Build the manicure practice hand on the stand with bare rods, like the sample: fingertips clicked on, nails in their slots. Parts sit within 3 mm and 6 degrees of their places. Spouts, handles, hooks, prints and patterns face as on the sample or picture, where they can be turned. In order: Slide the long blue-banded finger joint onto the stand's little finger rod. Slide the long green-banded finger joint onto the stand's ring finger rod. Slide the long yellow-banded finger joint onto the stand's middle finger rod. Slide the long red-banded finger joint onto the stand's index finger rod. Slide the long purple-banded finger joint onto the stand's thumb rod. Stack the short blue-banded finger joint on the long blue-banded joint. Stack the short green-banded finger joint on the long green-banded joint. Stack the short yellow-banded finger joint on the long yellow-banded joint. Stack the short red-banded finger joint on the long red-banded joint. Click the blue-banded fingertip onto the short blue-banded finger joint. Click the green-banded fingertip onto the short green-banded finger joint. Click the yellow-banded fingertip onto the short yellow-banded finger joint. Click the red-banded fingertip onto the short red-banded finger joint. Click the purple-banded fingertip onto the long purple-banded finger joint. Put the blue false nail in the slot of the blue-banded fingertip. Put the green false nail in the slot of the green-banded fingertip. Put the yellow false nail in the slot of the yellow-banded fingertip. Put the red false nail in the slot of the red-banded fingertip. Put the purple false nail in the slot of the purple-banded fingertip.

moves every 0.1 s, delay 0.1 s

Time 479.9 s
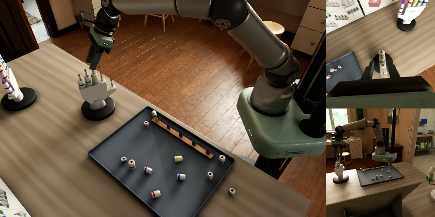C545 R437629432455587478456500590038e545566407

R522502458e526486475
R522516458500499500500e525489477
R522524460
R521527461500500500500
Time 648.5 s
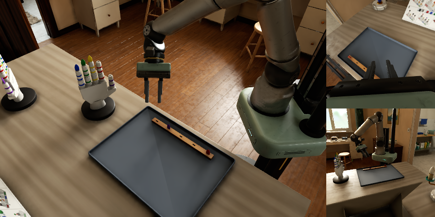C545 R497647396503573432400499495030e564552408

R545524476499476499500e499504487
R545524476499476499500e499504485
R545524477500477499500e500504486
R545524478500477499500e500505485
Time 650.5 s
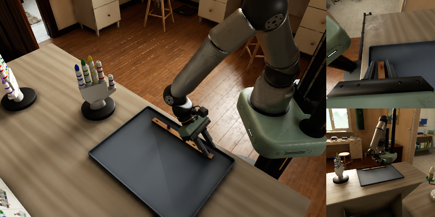C545 R542680372554571453434500425030e558562391

R500505500
hold
R500500500
hold
R500500500500500500470
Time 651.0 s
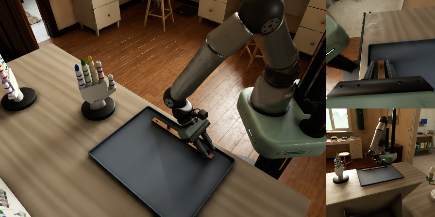C545 R542681373553571453434500425030e557563390

R500500500
hold
hold
hold
hold
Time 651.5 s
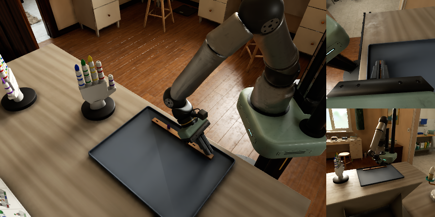C545 R542681373553571453434500425003e557563390

R500498500
R500490500
R499481501500501500500
R493470504500504500500e517483511
R484462509500509500500e518481516
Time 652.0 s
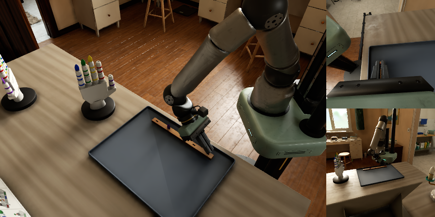C545 R541675373552571453433500426003e562558393

R472466515500515500500
R462474521500521500500
R458478523500523499500
R458478524500523500500
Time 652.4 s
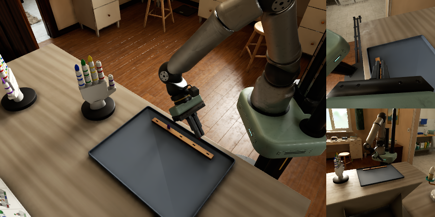C545 R528661381539571441416500445003e564553402

R457478524500523500500
R457478525500523500500
R457478525500524501500
R457478525500524501500e500499508
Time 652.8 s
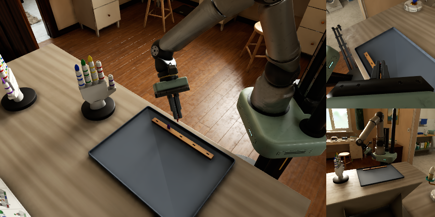C545 R509652392516571431403501478003e564551409

R457479525500523500500
R457479525500523500500
R457478527500524501500
R457478527500523501500
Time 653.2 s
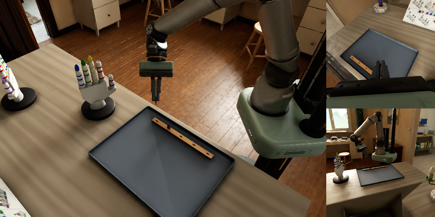C545 R490642404491571430401501514003e564551412

R457479527500523500500
R457478527500524500500e496502500
R457478527500524501500e495503498
R457479528500523501500e494504498
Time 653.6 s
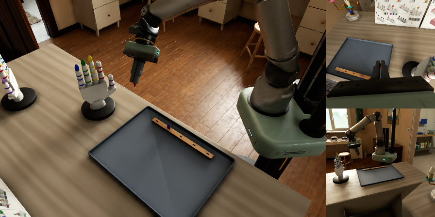C545 R471632416467571438412501548003e562552412

R457481530500524501500e491506498
R457483530500524500500
R457488529501524500500
R459493528501523501500
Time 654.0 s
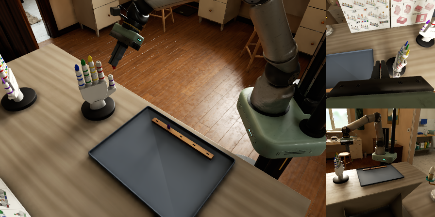C545 R452624430447571453435501576003e556556411

R469497522500518501500
R480500515500512501500
R490501507501506500500
hold
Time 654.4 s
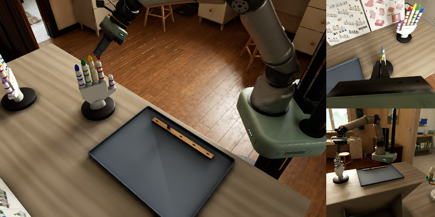C545 R440622439437571468455500589003e551559410

R500500500500500500500
hold
hold
hold
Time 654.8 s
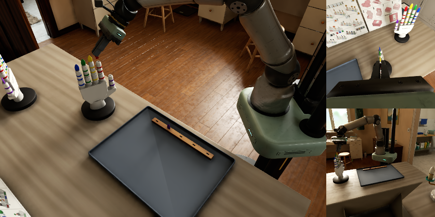C545 R440623439437571468455500589003e551559410

R500504499
R500508499
R500508500
R500506500
R500505500
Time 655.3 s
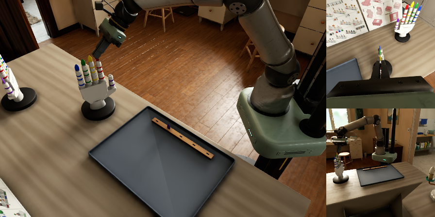C545 R440625439437571468455500589003e551560410

R500504500
R500502500
Re499502496
hold
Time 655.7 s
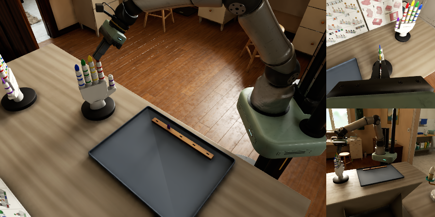C545 R440626438437571468455500589003e550560410

hold
R500504500
R500507500
R499508500
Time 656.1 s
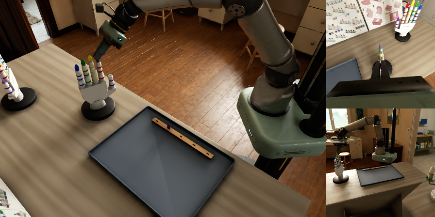C545 R440627438437571468455500589003e550561409

R499508500
R499504500
R500501500
hold
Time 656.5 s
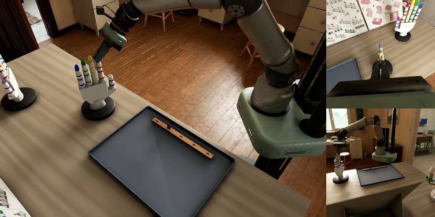C545 R440628438437571468455500589003e550561410

hold
R500500500500500500527
hold
hold
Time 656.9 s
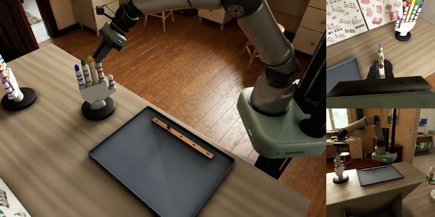C545 R440628438437571468455500589030e550561410

R500500500
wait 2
R502496501500499500500
R505488502500498500500
R516491505500492500500
R533505510500483500500
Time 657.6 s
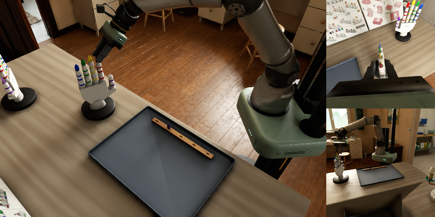C545 R442625439438571466452500588030e552559412

R545516513500477500500e502494520
R549520511500473500500e498498520
R548523502500470500500e494502518
R546525492500468499500
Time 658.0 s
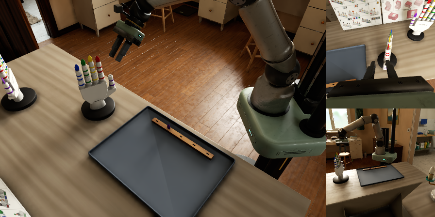C545 R461632443453571447424499565030e552557420

R542526480500467499500
R537527472500467499500
R534527467500466499500
R533526464500466499500e488511489
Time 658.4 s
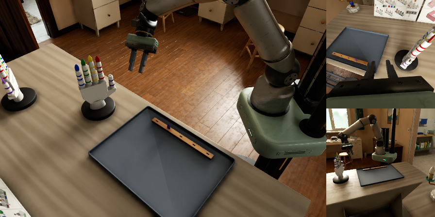C545 R479644433484571431402499522030e548560421

R532526464500467499500e489512485
R532526465500467499500e490511484
R532526467500467500500e492511483
R531526468500467500500e494511480
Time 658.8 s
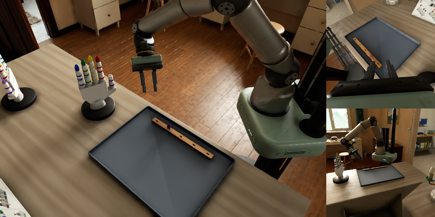C545 R493655418520571433404500471030e544565414

R530525468500468499500e495511478
R529525470500469499500e496511477
R523523477500476500500e497511480
R512521488500487500500
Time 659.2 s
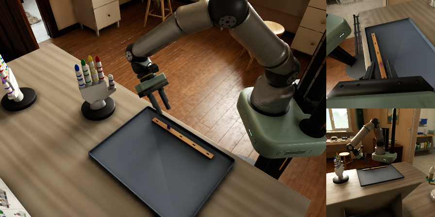C545 R506666404550571449428500430030e542570405

R504515496500495500500
hold
hold
hold
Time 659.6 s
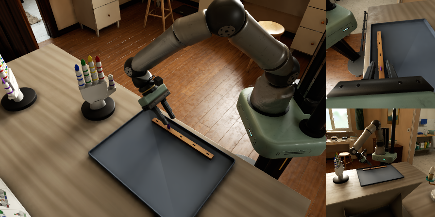C545 R508671402553571453434500425030e541572403

hold
hold
R500506501
R501512501
R501517501
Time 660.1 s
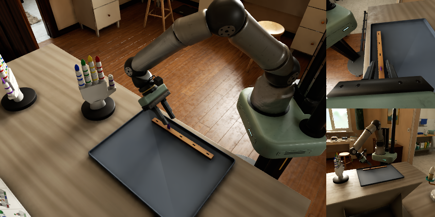C545 R508673402553571453434500425030e540573403

R500520501
R500517501
R500511500
R500505500
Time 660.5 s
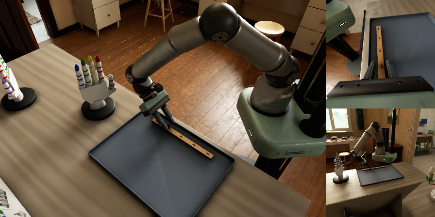C545 R508681402553571453434500425030e536577403

hold
hold
hold
R500500500500500500470
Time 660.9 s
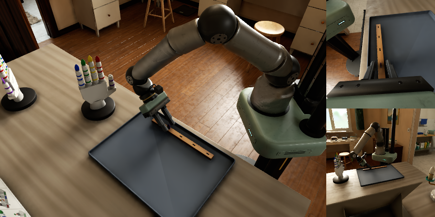C545 R508681402553571453434500425030e536577403

hold
hold
hold
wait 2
R501494500
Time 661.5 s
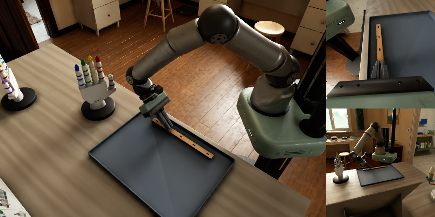C545 R508681402553571453434500425003e536577403

R501485500
R496474502500503500500
R488464506500511500500e512482508
R479463511500519500500e510483513
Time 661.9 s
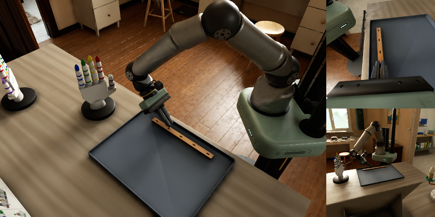C545 R505671404549571450428500430003e540571405

R472470515500527500500e506488517
R467477518499531500500e503491518
R465479520499532500500e504492516
R464480520500533500500e506491513
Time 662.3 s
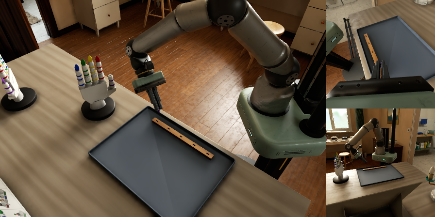C545 R494660410527571435408500462003e542567412

R464479520500533501500e508490511
R464479522500533501500
R464480522500532500500
R465480522500532500500
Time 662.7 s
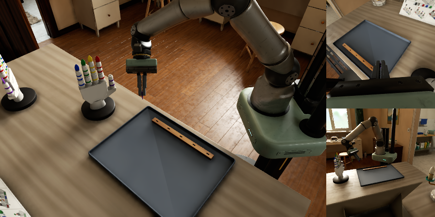C545 R478651420492571430401500511003e546563416

R465480524500533501500
R466483524500533501500e509493496
R465488524501532500500
R466492524501532500500
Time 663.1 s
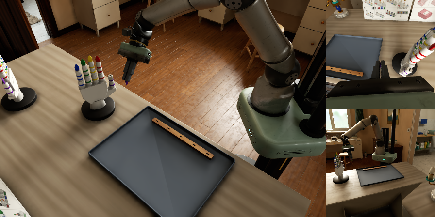C545 R463643431459570442418500557003e550559415

R467495525500531501500
R473498521500526501500
R481501515501519500500
R490501509501511500500
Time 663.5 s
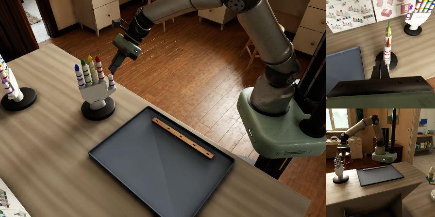C545 R450641441439570463449500586003e550560413

R496500503
R499500500500501500500
hold
hold
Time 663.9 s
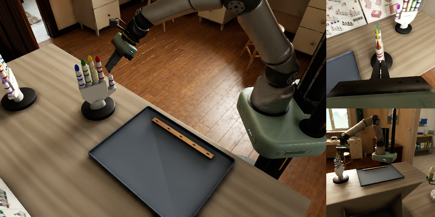C545 R448641443436570468455500589003e550560412

hold
R500505499e497504496
R500509500
R500509500
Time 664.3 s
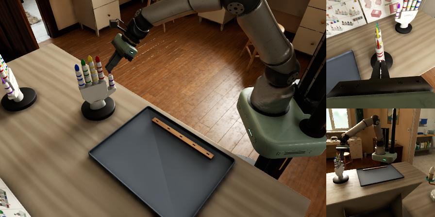C545 R448643442437570468455500589003e549561411

R500506501
R500504499
R500504499
hold
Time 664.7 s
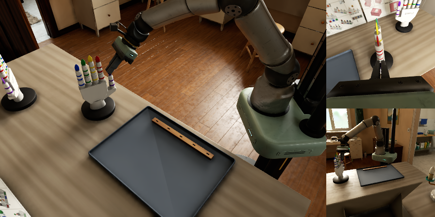C545 R448645442436570468455500589003e548562411

hold
hold
R500504500
R500507500
R499508500
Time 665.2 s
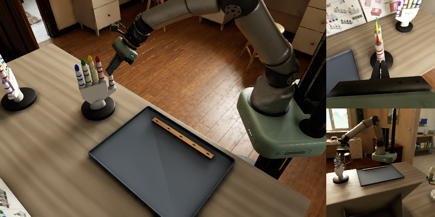C545 R448646442436570468455500589003e548562411

R499508500
R499504500
R500501500
hold
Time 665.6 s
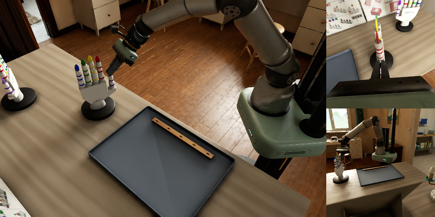C545 R448647442436570468455500589003e548562412

hold
R500501500500500500533
hold
hold
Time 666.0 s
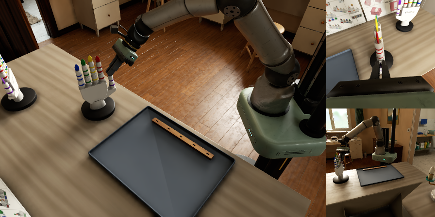C545 R448647442436570468455500589036e548562411

hold
hold
hold
R500495501
R501487501
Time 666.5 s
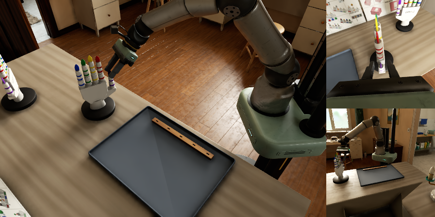C545 R448646443436570468455500589036e548562412

R508477503
R517468508
R524464512e526480505
R526465514
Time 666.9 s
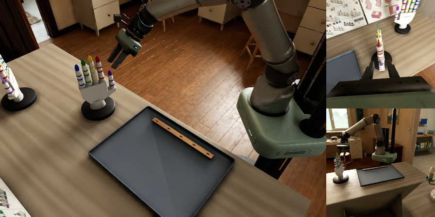C545 R455633446436570468455500589036e557555413

R522471512
R516479509
R508489504
R503496501
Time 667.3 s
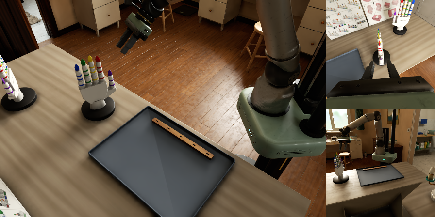C545 R462624449436570468455500589036e565549416

hold
hold
hold
hold
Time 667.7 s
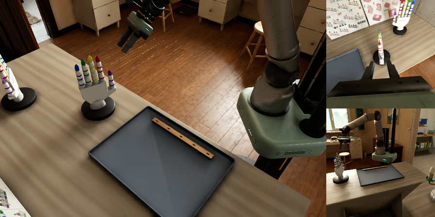C545 R463624450436570468455500589036e566549416

hold
hold
hold
hold
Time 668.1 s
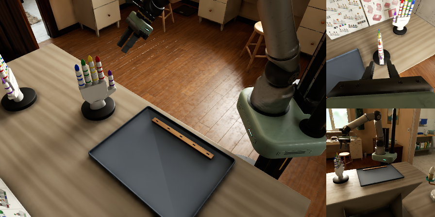C545 R463624450436570468455500589036e566549416

hold
hold
hold
hold
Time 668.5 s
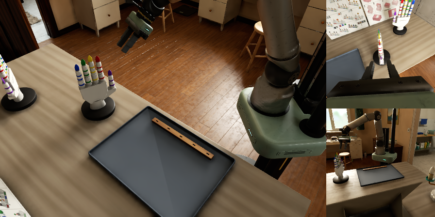C545 R463624450436570468455500589036e566549416

done
